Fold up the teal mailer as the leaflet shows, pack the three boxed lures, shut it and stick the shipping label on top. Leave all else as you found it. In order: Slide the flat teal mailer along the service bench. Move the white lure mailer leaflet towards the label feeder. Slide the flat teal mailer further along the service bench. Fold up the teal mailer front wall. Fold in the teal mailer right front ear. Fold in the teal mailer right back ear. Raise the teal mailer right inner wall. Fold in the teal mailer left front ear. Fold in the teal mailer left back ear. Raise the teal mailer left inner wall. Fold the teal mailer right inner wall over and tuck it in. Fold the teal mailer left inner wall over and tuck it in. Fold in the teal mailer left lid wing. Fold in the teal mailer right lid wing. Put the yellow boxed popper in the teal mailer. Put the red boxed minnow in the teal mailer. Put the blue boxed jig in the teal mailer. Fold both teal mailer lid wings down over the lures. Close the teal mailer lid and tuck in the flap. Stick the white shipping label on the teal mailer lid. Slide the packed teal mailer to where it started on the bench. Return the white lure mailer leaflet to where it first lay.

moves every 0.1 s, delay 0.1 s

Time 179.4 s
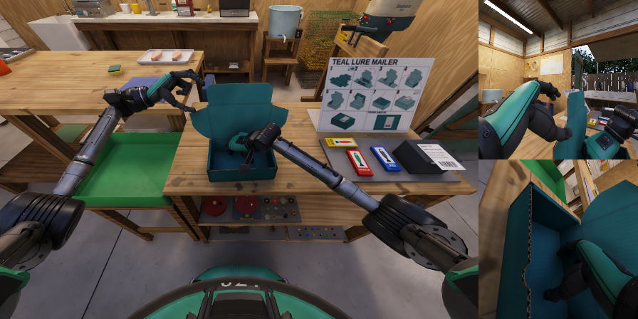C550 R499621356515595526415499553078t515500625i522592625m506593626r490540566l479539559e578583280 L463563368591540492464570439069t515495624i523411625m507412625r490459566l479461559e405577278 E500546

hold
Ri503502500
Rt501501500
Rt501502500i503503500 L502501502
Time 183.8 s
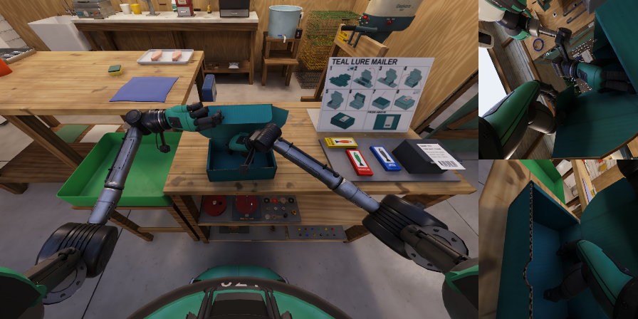C550 R499621356515595527415498553078t515500625i524593626m506593626r490540566l479539559e578583280 L476573360577505563438524574021t517463621i522423625m506431623r490460561l479460555e418591270 E500546

Rt501507500i500497500m500496499r500500498l500500498 L462493498481502498500t500501500i500502500m500499500e478491497
Rr500500497 L458492497483501498500t500504501i500499500m500496500
Rt501506501m500499500r500500497l500500497 L470495498t499513502i501497500m500494501r500500502l500500502
Rt502503501i501499501m500502501r500500497 L488498500496500499500t499515503i502497500m500495502l501501502
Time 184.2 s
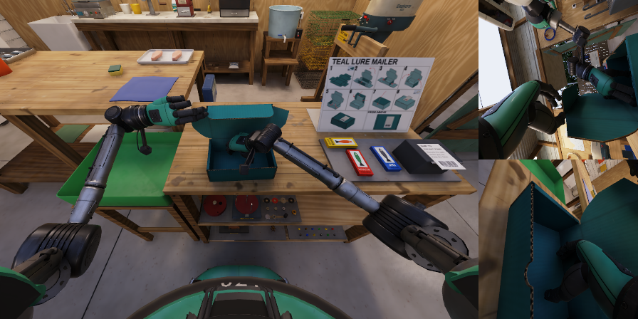C550 R499621356515595527415498553075t513501624i522592625m506590625r490540564l479539558e578584280 L463570358579517559440544567024t517465621i522421625m506430624r490460562l479460555e410588268 E500546

Rr500501498l500501498 Lt499513502i501500500m500496501r500500502l501501502
Rt502501500 Li501502500r500500502l500500502
Ri502500500m500501500r500500501l500500501 Lt500504500i500504500r500500502
Rt502499500i502500500
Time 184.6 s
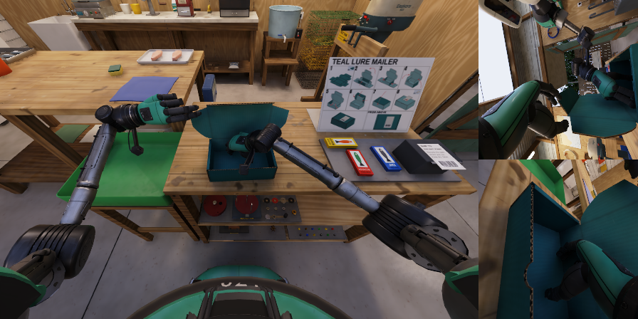C550 R499621356515595527415498553074t513503625i522592626m506592626r490541561l478540555e578583280 L460570357579519559440547565044t515480624i523420625m506424625r491460564l479461558e409588268 E500546

Ri502501500r500500502 L498502502496499500500t500495500i500505500m500504500l500500501
Rl501500501 L494502502490496500500t500496500i500505500
L490502502485494500500t500496500i500505500m500504500
Rr500500501l500500501 L489502503483493500500t500497500i500505500m500504500
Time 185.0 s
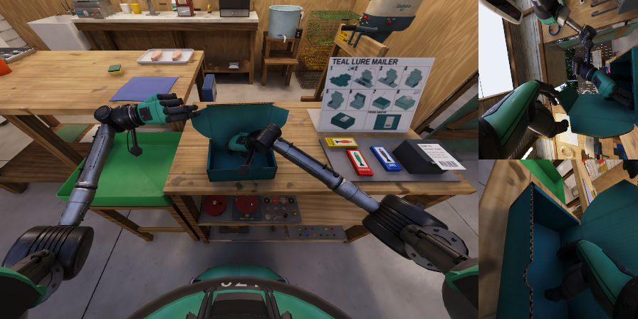C550 R499621356515595527415498553075t513502625i522592626m506592626r490541563l479540557e578583280 L459570357577522559439551561037t515478624i524425625m506427625r490460566l478461559e408588267 E500546

L488504504483493500500i500505500m500504500
L488506505483494500500t500497500i500505500m500504500
L488508506483494500500t500497500i500505500m500504500
Rr500500501 L488509508483494500500t500496500i500505500m500504500
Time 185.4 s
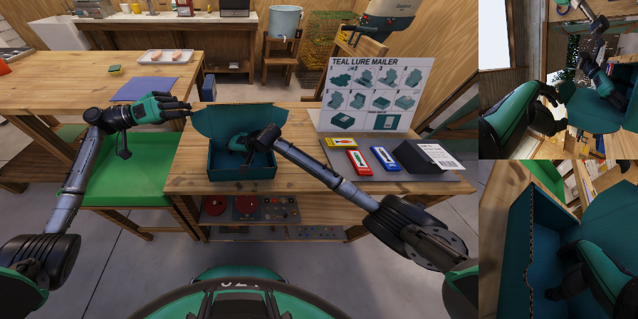C550 R499621356515595527415498553075t513502625i522592625m506592626r490541564l478540558e578583280 L453572359571539559434564538028t516475624i523433626m506432625r490460566l478461559e403587263 E500546

Rl501499501 L488510509483494500500i500506500m500504500e489492498
L488511511483494500500t499496500i500506500m500504500
L489513512483494500500t499496500i500506500m500504500
L490515513483494501500t500496500i500506500m500504500
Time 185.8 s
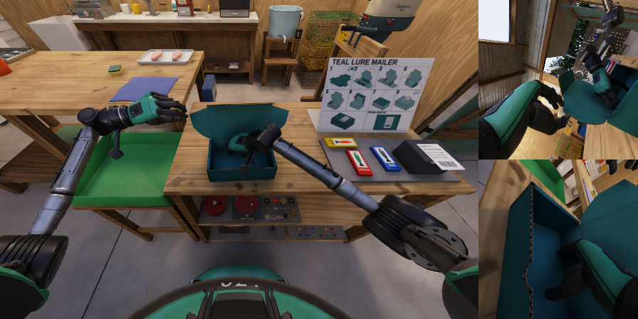C550 R499621356515595527415498553075t514502625i522592625m506592626r490541565l479539559e578583280 L449576361567551554431571518019t515471624i524439626m506437625r490460566l478461559e400585262 E500546

L491515515483494501500t500496500i500506499m500504500
L493516516483494500500t500496500i500506499m500504500
L496518517483494500500t500496500i500505500m500504500
L498520518483494500500t500496500m500504500
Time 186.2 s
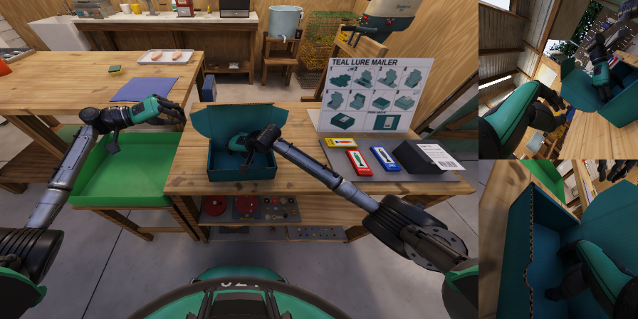C550 R499621356515595527415498553075t514502625i522592625m506592626r490541565l479539559e578583280 L445583366562564546431572494007t515466624i524447625m506442625r490460566l478461559e399582265 E500546

L500521519483494500500t500496500m500504500
L503522520483494500500t500496500m500504500
L510519515487496500500t500495500m500504500
L520512506493498501500t500495500
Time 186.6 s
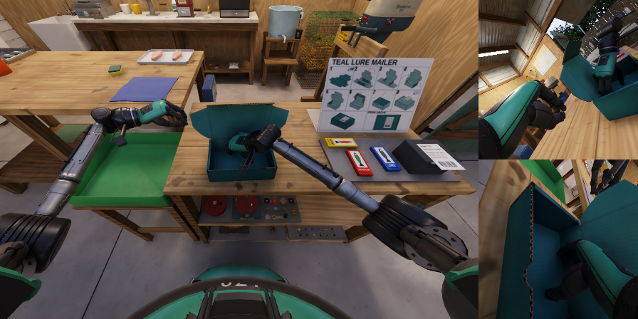C550 R499621356515595527415498553075t514502625i522592625m506592626r490541565l479539559e578583280 L445593374559574532433567468000t515461624i524449626m506448625r490460566l478461559e402580272 E500546

L528506497498499501500t501492497i499504498m500503498l501500499
L531503492t502479491i497510496m499509495r500500497l501500498e499508491
L523501486t501487495i498507497m499506497l501500497
L508501480t500497499i499502499m500501500r500500497
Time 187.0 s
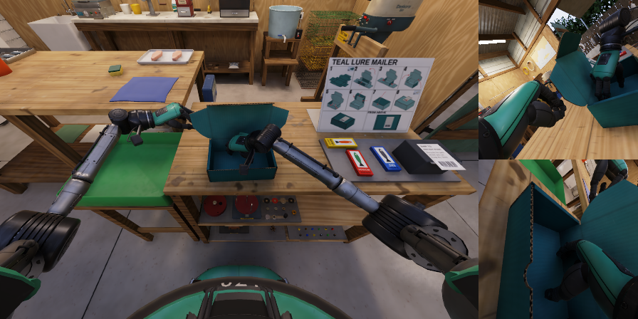C550 R499621356515595527415498553075t513502625i522592625m506592626r490541565l479539559e578583280 L455595372558575530433566465000t515457624i524450625m506450624r491460565l479461558e403582271 E500546

L500502475t501499499i500502499r500500497l500500497
L501504472t501498499
L507505472r499499498l500499498
L515503476
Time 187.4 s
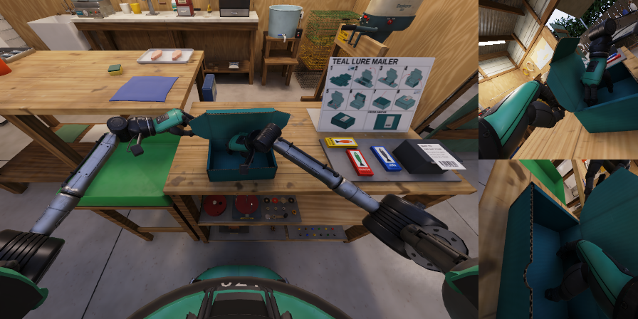C550 R499621356515595527415498553075t514502625i522592626m506592626r490541565l479539559e578583280 L458595362558575531433566465000t515458624i524449625m506450625r491460561l479461555e398584261 E500546

L523501482l500499500
L528499490
L528498497
L524497503t500497499i500501500r500500501e505500508
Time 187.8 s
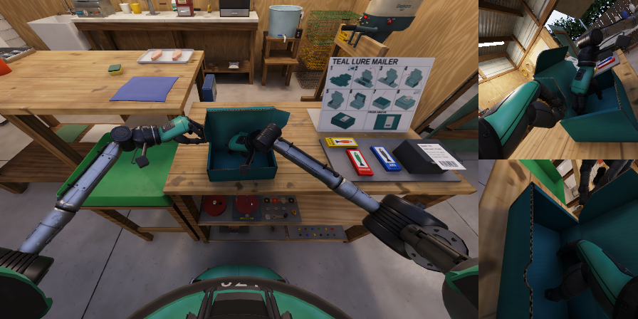C550 R499621356515595527415498553075t513502625i522592626m506592626r490541565l479539559e578583280 L466596354558575531433566465000t515458624i524451625m506450625r490459560l479460554e397586255 E500546

L509498498e498498500
L488500486e488496483
L470501479e482495472
L461499481i499502499e481492472
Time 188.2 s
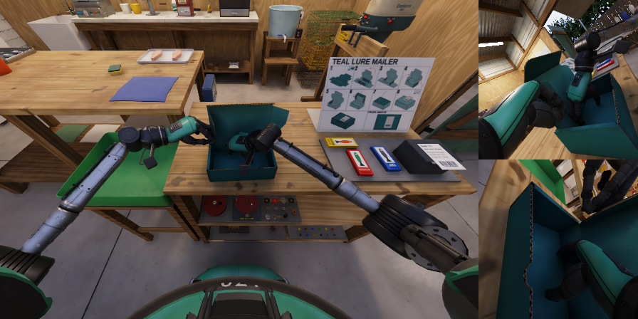C550 R499621356514595527415498553075t514502625i522592626m506592626r490541565l479539559e578583280 L469595351558575530433566465000t515459624i524450625m506450624r490459561l478459554e395585254 E500546

L468498488
L483499496500500500500
hold
hold
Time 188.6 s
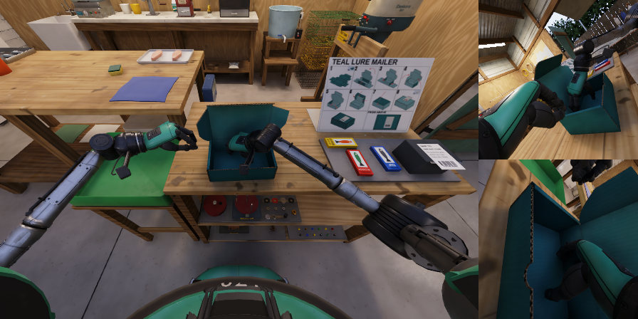C550 R499621356515595527415498553075t513502625i522592625m506592626r490541565l479539559e578583280 L458594345558575531433566466000t515459624i524450625m506450625r490459561l478459554e390583245 E500546

hold
R502504499
R502494496 L500501501i499501500
R501475491t501499500 L504500497499498505500t500507501i501491502m501490502r500500501l500500501
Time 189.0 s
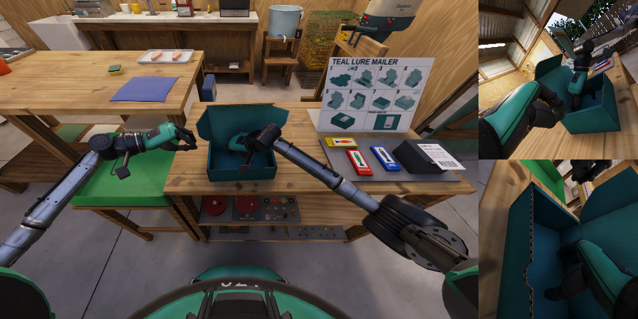C550 R499621355515595526415499553076t515502625i522594625m506592626r490541565l479539559e579583280 L458594345558575531433566466000t515458624i524450625m506450625r490459561l478459554e390583245 E500546

R503458487t500501500i501498500m500498500r500500501l500500501 L508499493498496509500t500527503i502473503m501472503r500500502l500500502
R515460487500499501500t500503500i500496500m500495500 L511499490498495511500t500537501i501463500m500462501r500499504
R527471491500498504500 L512500491498495512500t500532499i500469498m499473499l500500502
R534479495500498506500t500503500i500496500m500495500 L513500493499495512500i498482497m499483498r500500502
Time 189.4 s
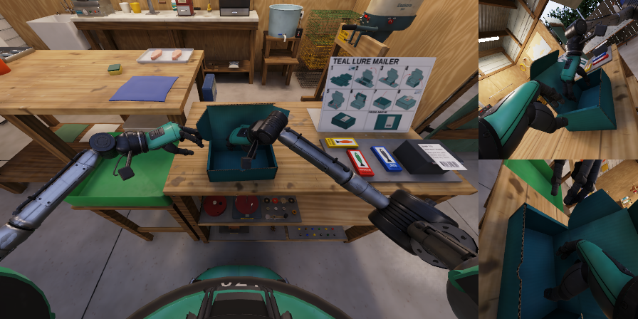C550 R504607351515595526415499552071t515504625i524590626m506589626r490541566l479539560e586580279 L461595342547583531427556460055t515488626i525418627m507417627r490459564l478460556e384576245 E500546

R536481498500497507500t500503500i500496500m500495500 L514500496499495511500r500501501l500500502
R537483499499497507500t500503500i500496500m500495500 L515501497498496511500r500501501
R537485500499497508500t500503500i500496500m500495500 L515502498498496512500
R538487502500497510500t500503500i500496500m500495500 L516502500498496512500l501501501
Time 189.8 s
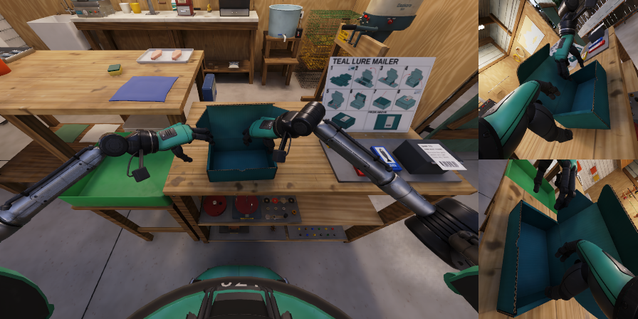C550 R516600350505596527413491549063t515507625i524586626m506583626r490541566l479539560e596576273 L465595340532589532423544455078t515500624i524407625m506407626r490459565l478460558e382572248 E500546

R539490504500497511500t500504500i500496500m500494500 L517503502498496512500
R539493507500496511500i500495500m500494500 L518504504498495512500
R538495510501496512500t500504500i500495500m500494500 L519504505498495512500
R536497513501496513500t500504500i500495500m500494500 L521505507499496512500
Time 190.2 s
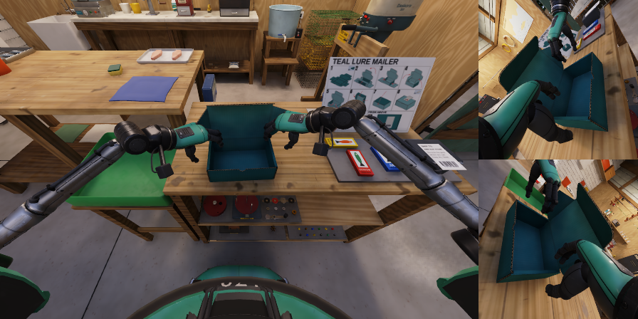C550 R533595352487595527413476544052t515511625i524580626m506575626r490541566l479539560e608571262 L472597342511595530419527447079t515500624i524406625m506406626r490460566l479461559e390577259 E500546

R532499515501496513500t500504500i500495500m500494500 L523507509499496512500
R528500518501495513500t500504500i500494500m500494500 L526510511498496511500
R524501520501495512500t500505500i500494500m500494500 L529511512498496511500
R519501522501495512500t500505500i500494500m500494500 L530513514498496510500
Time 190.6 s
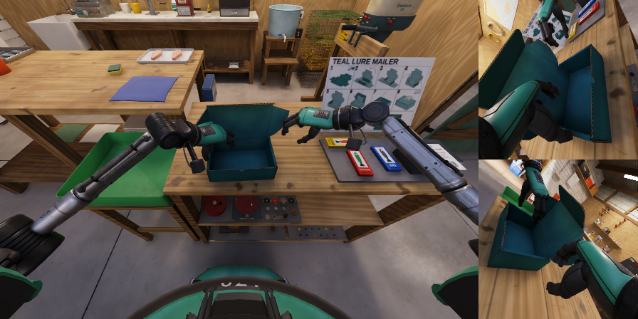C550 R544594357470591527416461539041t515515625i524574626m506569626r490541566l479539560e608572261 L480600345496596528419514442079t515500624i524406625m506406626r490460566l479461559e400580268 E500546

R514501524501495512500t500505500i500494500m500494500 L531514515499496509500
R508501527501495512500t500506500i500494500m500494500 L530516516499497507500
R503500530501495512500t500506500i500494500m500494500 L527517516499498504500
R498500533501495512500t500506500i500494500m500494500 L516522513499498502500
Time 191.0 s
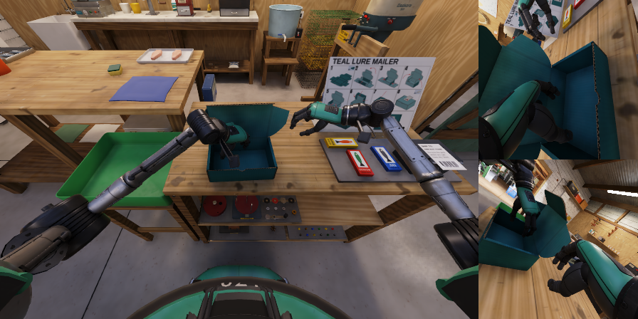C550 R550594367452584525422446532027t515522625i524566626m506561626r490541566l479539560e600576269 L492606351482595525422501438079t515500624i524406625m506406626r490460566l479461559e415583279 E500546

R494500532501496511500t500506500i500494500m500494500 L505527509
R494500520501498507500t500506499i500494499m500494499 L499528506
R497500507t500506499i500493499m500495499 L498523504
Rt499506500i500494500 L499517503
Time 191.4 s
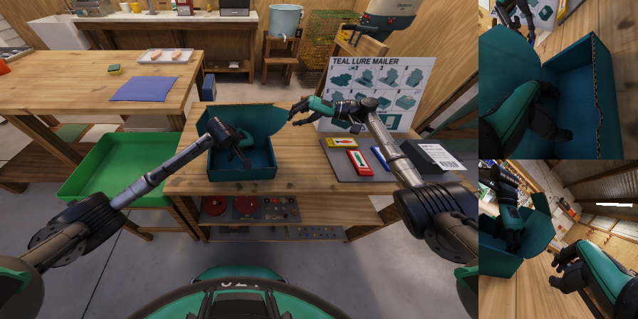C550 R548594379438575523430434527011t516529625i524558626m506553626r490541566l479539560e588573283 L496616356479595523423499436079t515500624i524406625m506406626r490460566l479461559e421584279 E500546

Rm500499500 L500513502
Rt500504500i500496500 L499512501
Rt500506500 L498514501
Rt500506500 L498514501i502498501
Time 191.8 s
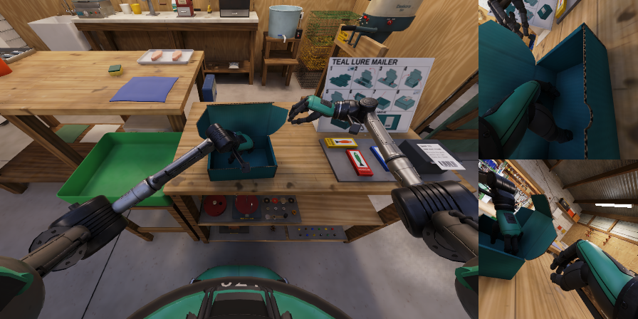C550 R548594380438575523430434527001t515535624i524552626m506550625r490541566l479539560e588573284 L496620358481595525423502437078t515500624i522408625m506407626r490460566l479461559e422586279 E500546

Rt500505500
Rt500503499i499498499m500499499 Li503497500
Rt501514494i498493497m499493496r500500498l500500498 Lt501498500i504496500
Rt503526488i496488495m499488493r500500497 Li504495500
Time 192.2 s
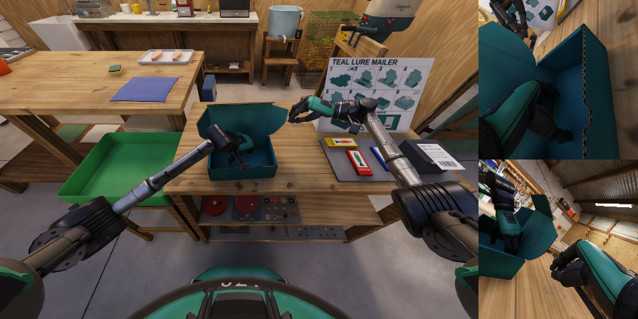C550 R548594380438575524430434527000t515540625i524550625m506551625r490541566l479539560e588573284 L497620358482595526423503437078t514501624i522409626m506406626r490460566l479461559e422586279 E500546

Rt502519492i497492496m499491495l501501497 Li504495500
R500502503t502508497i499496498m501497498r500500497l501501497 Lt501497501i504494500
R501503504t501499500i501499499m502502501r500500497
Rt500499500i500499500m501501501r500500497l500500498 Li505494499
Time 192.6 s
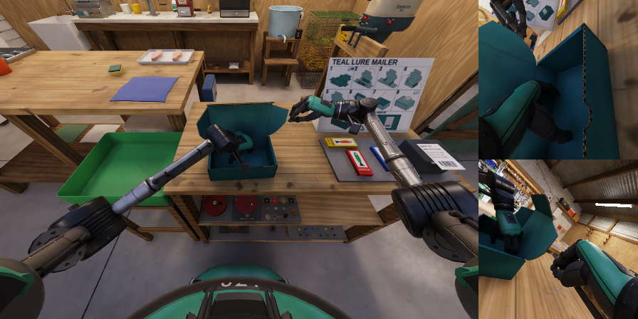C550 R548594380438575524430434527000t515545623i523550625m505548624r490541563l479540556e588573284 L497620358482595526423503436078t515501624i522409626m506406626r490460566l479461559e422586279 E500546

Rr500500497l500500498 Lt501498500
R500501503r499501498l500501499 Lt501496501i502497500m500501500
Rr499501500 Lt500491501i501501501m500504500r500500498l500500498
R493503502499499500500l500500501 Lt500493500i501500500r500500497
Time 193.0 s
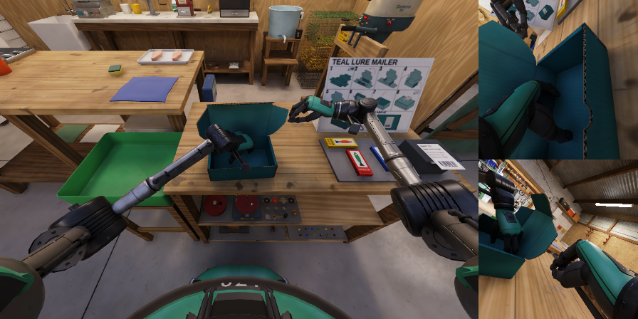C550 R548594380438575524430434527000t515543623i524551626m506549625r490541559l479540554e588573284 L497620358482595526423503436077t515500625i523409626m506407626r490460566l479461559e422586279 E500546

R481505502499498500500r500500501 Lt501492501i501501500r500500497l501500497
R472506499e497507497 Lr500500497
R470504493t500501499i500498499 Lt502495500i502500500m500499499r500500497l500500498
R480502485 Lt502497500i502499500m500498500r500499498l500499498
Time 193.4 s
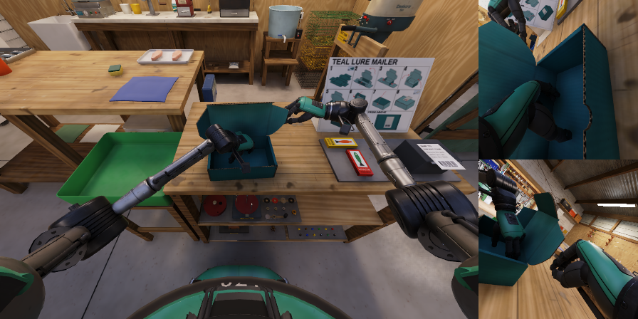C550 R539595379438575522429434526000t515542623i524551626m506549625r490541560l478540555e586574284 L497620358482595526423502436074t513499625i522409626m506410626r490460562l479460556e422586279 E500546

R494502479 Lt502498500l500499499
R503503475 L497514501i502499500r500500501l500500501
R503505473 Lt502499500m500499500r500500502
R496505473 Li502498500r500500502l500501502
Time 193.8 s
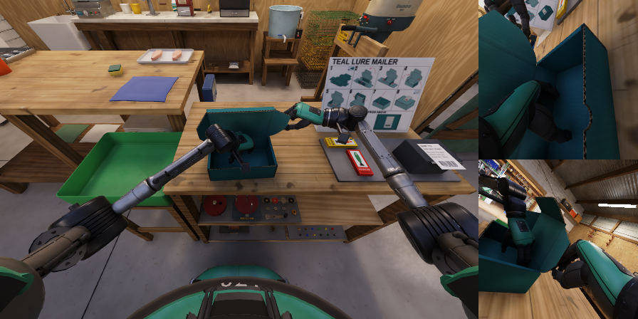C550 R537596368438575522429434526000t516542623i524551625m506549625r490541560l478540555e593581272 L497620358482595526423502437076t513500624i522410625m506408626r490459562l478460556e422586279 E500546

R488504475 Lr500500502
R480502480i499498500 Ll501500502
R474499487e502504491 Lr500500501
R473498495e498502499 Lr500500501
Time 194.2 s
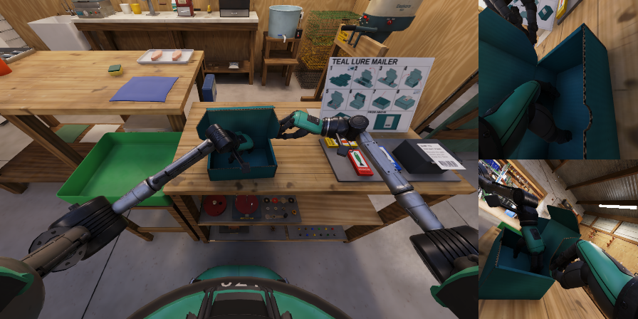C550 R531596359438575522429434526000t515542623i524549625m506549625r490541560l478540555e595584266 L497620358482595526423502437076t513500624i522410625m506408625r490459563l479460557e422586279 E500546

R477498501e495501504
R492499498 Lt502499501
R514500488 Lr500500501
R533501483i500499499
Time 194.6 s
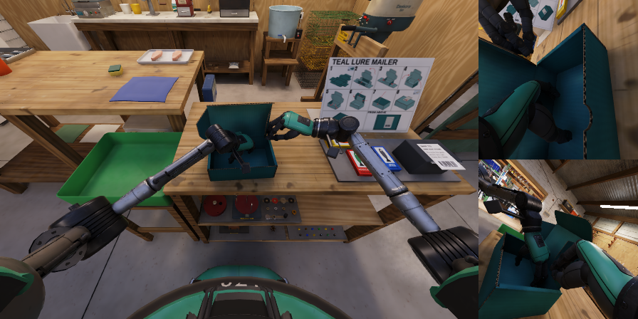C550 R527595355438575522429434526000t515541623i524550626m506548624r490541560l478540555e597584263 L497620358482595526423502437076t513500624i522410625m506408625r490459564l479460558e422586279 E500546

R541499486
R533498492m500501500
R517499498
hold
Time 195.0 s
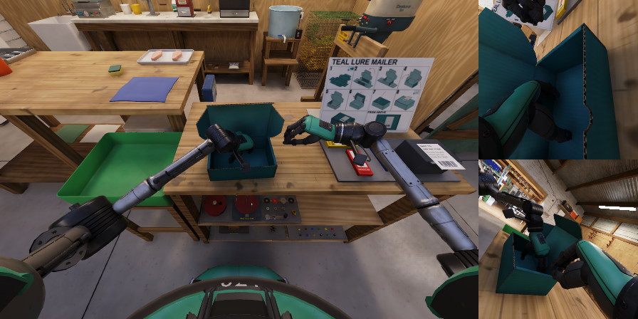C550 R539594351438575522430434526000t515542623i524550625m506549624r490541560l478540555e601583257 L497620358482595526423502436076t513499625i522410625m506408625r490459565l479460558e422586279 E500546

hold
hold
R507503505496506498500t499498501i500502501m500503501r500500501 L496506499
R514504507493513495500t499484502i501514502m501516502r500500502l500500502 L497497497
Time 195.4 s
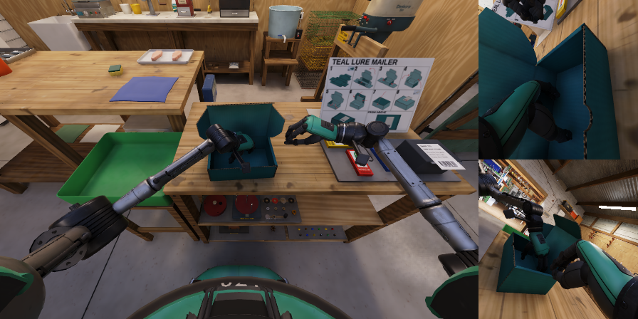C550 R540595351439576522430435529000t515542623i524551626m506550625r490541561l478540555e603582256 L496620357481595525423501436076t514498625i522408625m506408625r490459565l479460558e422586279 E500546

R517504508492516494500t499470502i501526502m501533503r500501503l501498503e519484489 L499478492l500501501
R517503506491516494500t500469500i502533500m500532500r500501503l501499503 L498459485499501500500t500495500i501504501m500504500
R517502504491515493500i499521498r500500502l501499502 L487456478500503493500t500483500i500509501m500509500r500500499l500500499
R516502504492515493500i498510498r500500502l500500502 L474463475500506486500t500501500i500502500m500502500r500500501l500500501
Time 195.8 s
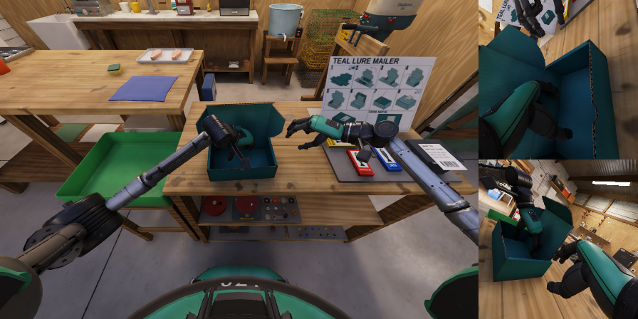C550 R548597353452584524433447553060t515509624i526583627m506585626r490542564l479539558e610574251 L494607351484596525422503438065t515492625i524411626m506412625r490459565l479461559e416584278 E500546

R515503505492516493500t500498500i498503499m500502499r500499501 L465470477499508482500t500501500i500503500m500504500
R515503506491516494500r500499501 L462472480499508482500i500498500m500501500
R516503507491516494500r500499501 L461474484498507482500t501485499i500506500m500508499r500500499l500500499
R517504506492516494500 L462475487498507481500t500502500i500501500m500501500r499500500l501500500
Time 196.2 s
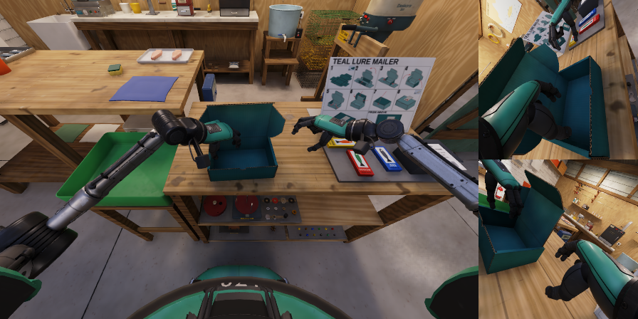C550 R554598356464591523442459570064t515507624i524586626m506587625r490541566l479539560e615568250 L483597343508596525419521446064t515492625i524412626m506415625r490460566l479461560e402582268 E500546

R517503506492515494500 L462477491498507481500t500501499i500503499l501500500
R516503506491515494500 L461478495498506481500r500500501l500500501
R514503506492514494500 L466482499498505484500i500501500
L481490501498503491500
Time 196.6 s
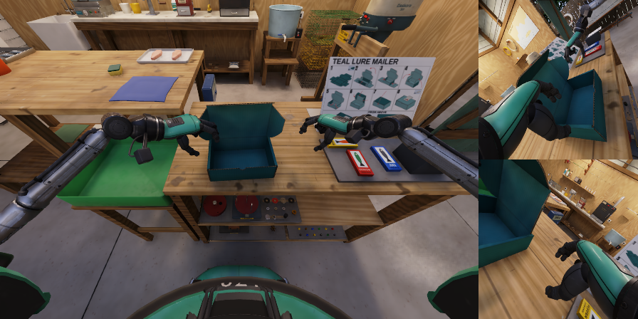C550 R562600358479596517458475587064t515507624i524586626m506587625r490540566l479539560e617562252 L467587340537591520423542453059t515490624i524416625m506416625r490460566l479461560e386574253 E500546

hold
hold
R501500500500501500500 L499498500500500499500
R505500501498504498500 L490493499500501495500
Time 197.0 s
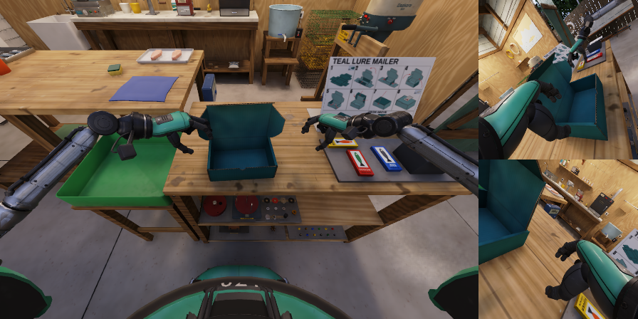C550 R563600359480596517459476588064t515507624i524586626m506587625r490540566l479539560e617562252 L466586340540590519423544453059t515490624i524416626m506416625r490460566l479461560e385574252 E500546

R509501502496508496500 L479487499500503490500
R512502504493512495500 L470485502499504486500
R514503506492515494500 L465486506498505483500
R516503508491516494500 L464487509498506481500
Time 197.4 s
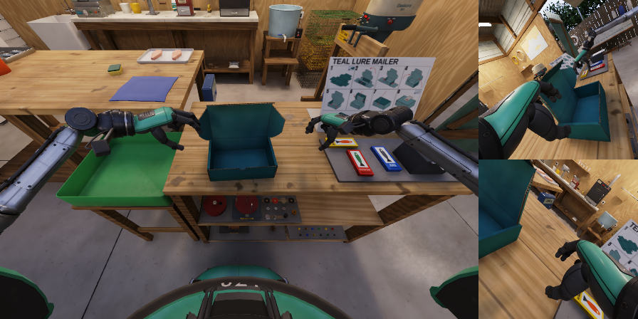C550 R567601360487598512471485594064t515507624i524586626m506587625r490540566l479539560e617562254 L457580340554582517429555456059t515490624i524416626m506416625r490460566l479461560e385575249 E500546

R517504508491516493500 L465489510499506481500
R517504507491515493500 L466490512499506481500
R515503506492514494500 L466492513498507481500
R509502504495509496500 L467493514498507481500
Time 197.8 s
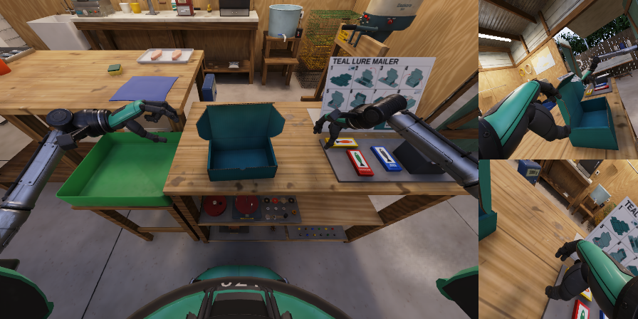C550 R576603362499600500494500600064t515507624i524586626m506587625r490540566l479539560e612565261 L441574345578562509446574461059t515490624i524416626m506416625r490460566l479461560e391581253 E500546

L469495515499506482500
L470496516499506482500
L472497516499506483500
L483498510499504489500
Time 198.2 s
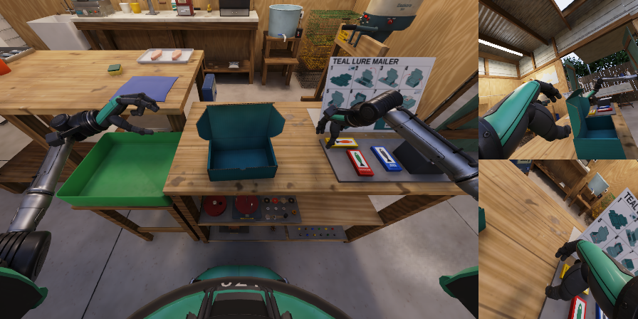C550 R577603363501600498498502600064t515507624i524586626m506587625r490540566l479539560e612565263 L430571350591542502462585464059t515490624i524416626m506416625r490460566l479461560e396581262 E500546

L495499504
L500500500
L500500499500500500500
L500500500
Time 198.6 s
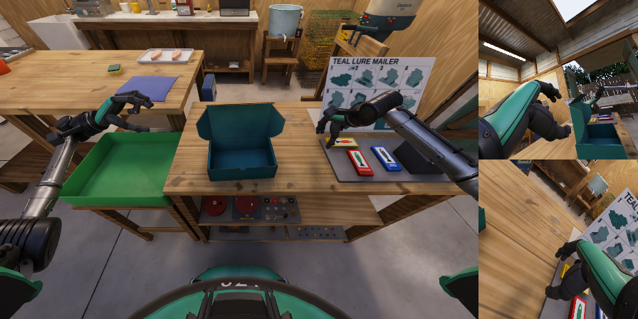C550 R577603363501600498497502600064t515507624i524586626m506587625r490540566l479539560e612565263 L427571352593536500467587464059t515490624i524416626m506416625r490460566l479461560e399580268 E500546

hold
R500499499
R500498498
hold
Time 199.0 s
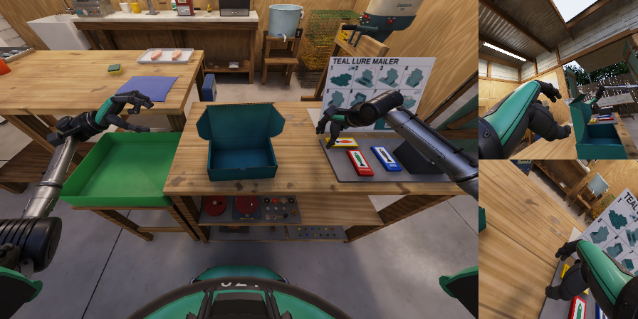C550 R577603363501600498497502600064t515507624i524586626m506587625r490540566l479539560e612565262 L427571352593536500467587464059t515490624i524416626m506416625r490460566l479461560e399580268 E500546

hold
hold
hold
B502494500
B507482500
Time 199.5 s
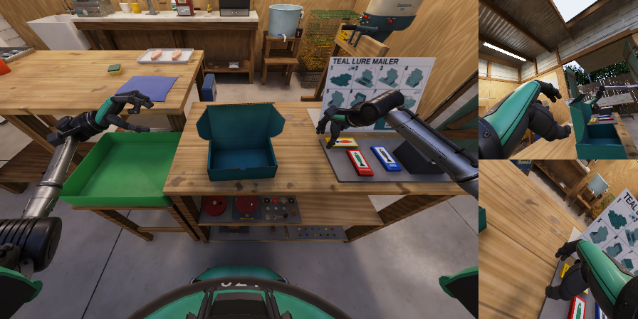C550 R577602362501600498497502600064t515507624i524586626m506587625r490540566l479539560e612565262 L427571352593536500467587464059t515490624i524416626m506416625r490460566l479461560e399580268 E500546

B514467499
B518457499
B519453499
B517458500
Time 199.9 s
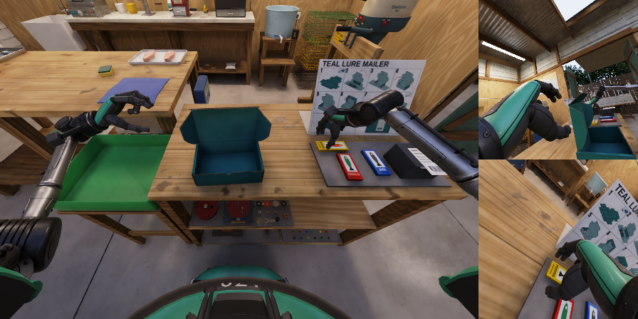C550 R576603362500600498498502600064t515507624i524586626m506587625r490540566l479539560e611564262 L427571351593536500466587464059t515490624i524416626m506416625r490460566l479461560e398580267 E500546

B512469500
B506485500
R494496497
hold
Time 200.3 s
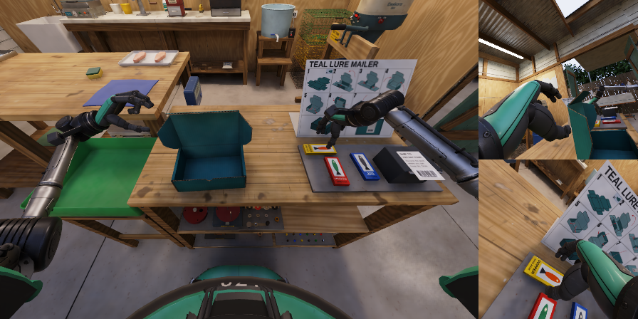C550 R576603362500600498497502600064t515507624i524586626m506587625r490540566l479539560e611564262 L427571352593536500466587464059t515490624i524416626m506416625r490460566l479461560e397580267 E500546

hold
hold
hold
hold
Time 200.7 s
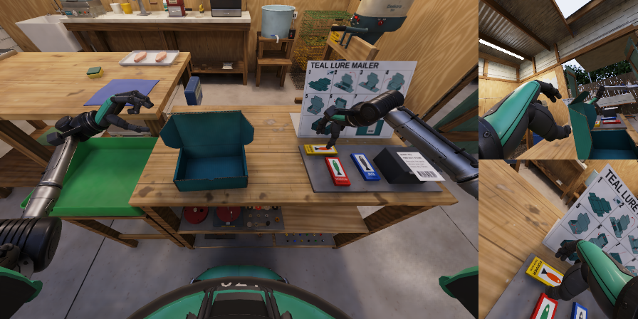C550 R576603362501600498497502600064t515507624i524586626m506587625r490540566l479539560e612565262 L427571352593536500467587464059t515490624i524416626m506416625r490460566l479461560e398580268 E500546

hold
hold
hold
hold
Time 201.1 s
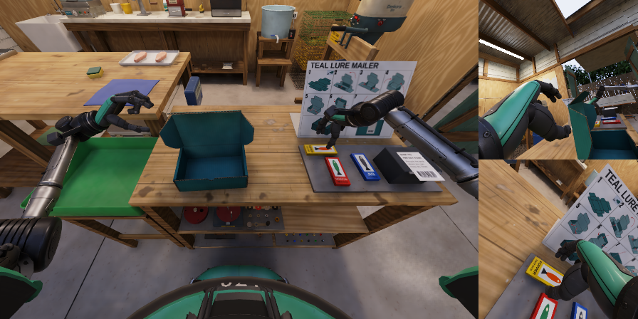C550 R577602362501600498497502600064t515507624i524586626m506587625r490540566l479539560e612565262 L427571352593536500467587464059t515490624i524416626m506416625r490460566l479461560e399580268 E500546

E494500
E473500
E446500
E429500
